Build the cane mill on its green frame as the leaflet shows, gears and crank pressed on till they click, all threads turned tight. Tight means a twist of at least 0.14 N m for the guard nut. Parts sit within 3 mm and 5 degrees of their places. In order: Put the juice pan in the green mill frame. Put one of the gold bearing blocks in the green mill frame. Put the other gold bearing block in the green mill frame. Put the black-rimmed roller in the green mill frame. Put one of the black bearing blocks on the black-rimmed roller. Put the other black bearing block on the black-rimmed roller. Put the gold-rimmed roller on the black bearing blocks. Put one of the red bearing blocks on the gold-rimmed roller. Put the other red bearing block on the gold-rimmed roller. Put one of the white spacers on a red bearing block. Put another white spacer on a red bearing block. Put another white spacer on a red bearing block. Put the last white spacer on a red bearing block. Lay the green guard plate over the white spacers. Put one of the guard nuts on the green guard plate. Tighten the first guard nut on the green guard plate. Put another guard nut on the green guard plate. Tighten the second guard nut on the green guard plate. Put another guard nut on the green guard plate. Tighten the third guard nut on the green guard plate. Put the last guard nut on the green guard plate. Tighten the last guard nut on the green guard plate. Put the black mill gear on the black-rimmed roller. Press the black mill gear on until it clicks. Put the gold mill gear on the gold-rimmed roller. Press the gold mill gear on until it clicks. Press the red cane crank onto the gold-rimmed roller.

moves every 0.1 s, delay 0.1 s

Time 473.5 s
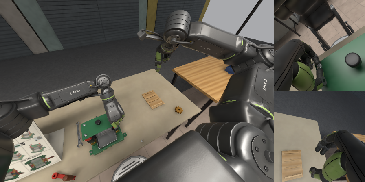C547 R526569351500600500512500599038t515521624i523574625m506573625r490540566l479539559e596542314 L468619297500600500461500592001t518465605i518443608m506457568r490460561l479460555e408562272 E472547

L498499498500558501500
L498500498501558501500m500500497r500499498l500499498
L498500498501558500500
L498500499500557500500
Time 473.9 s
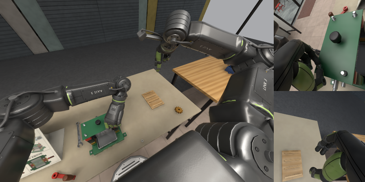C547 R526568351500600500512500599038t515521624i523574625m506573625r490540566l479539559e595542314 L467619296500600500546500589000t517465606i518443608m506457565r490459558l479460553e422559278 E472547

Re501501500 L498500500500558500500m500499499r499499499l500499499e506491502
L498500500501559500500e499494500
L498500501501557500500e489498497
Re502499498 L498500501500558500500t502492496m500499499r500499499e480506494
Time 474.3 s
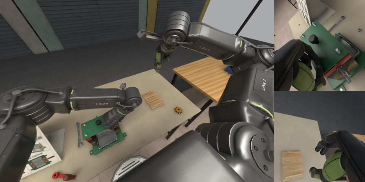C547 R526569351500600500512500599038t515521624i523574625m506573625r490540566l479539559e595543315 L467620297500600500597500522001t517465606i518443608m506456563r490458556l478459551e424555279 E472547

Re502498498 L499500501500558499500e472509490
L499500501501558499500
L499500501501558499500e463482482
L500500501500558499500
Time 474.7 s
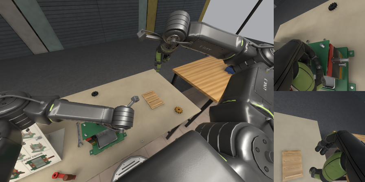C547 R526569351500600500512500599038t515521624i523574625m506573625r490540566l479539559e596542315 L466620297500600500580500440001t517466606i519443607m506455562r490457556l478459551e414555275 E472547

L500500501500558499500
L501500501500559499500
L501500500499558499500
L501500500499555498500i502508497
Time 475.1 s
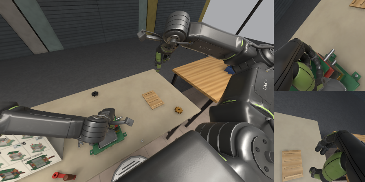C547 R526569352500600500512500599038t515521624i523574625m506573625r490540566l479539559e596542315 L466620298499600500505500400001t517466606i519444607m506455562r490457556l478459551e396547263 E472547

L502500499499548498500
L502501498499543498500e503465492
L501500499500532498500t501496498i500504498
L501500499500515498500t501500500i499501500
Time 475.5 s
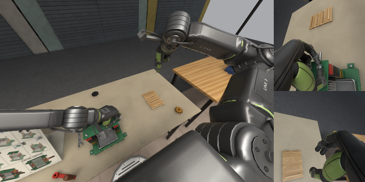C547 R526569351500600500512500599038t515521624i523574625m506573625r490540566l479539559e596542314 L467620299499600499435499424001t518466606i520444607m506455562r490457556l478459551e390535254 E472547

L501500498500505499500t500502500i499498500
L500500498t499505501i499496500
Lt499507501i498492500m500501503r500501502l500501501
Lt499507501i498491500m500501506r500503503l501503503
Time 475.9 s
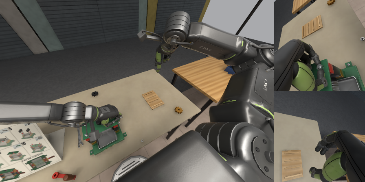C547 R526569351500600500512500599038t515521624i523574625m506573625r490540566l479539559e596542314 L466620299499600500425500434005t518468606i519442607m506455562r490457556l478459551e392530254 E472547

Lt499506500i498492501r500502506l501502505
L500500496499491499500i499495501m500500506r500501504
L500499496499475499500t499501500m500500507r500500507l500500506
L500498497500464499500t500495499i500503500m500500504r500500504l500500503
